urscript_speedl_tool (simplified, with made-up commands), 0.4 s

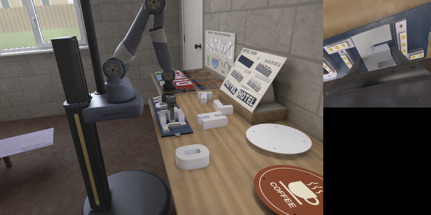R 16 492 1087, 0 100 0, 14 0 -99, 81. Base. Camera 540, -3 38 92, 100 7 0

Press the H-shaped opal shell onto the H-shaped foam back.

speedl(in_tool([0.004, 0.001, -0.055, 0.00, 0.00, 0.00]), a=5)
rq_move(66)
set_base([0.000, 0.000, 0.000])
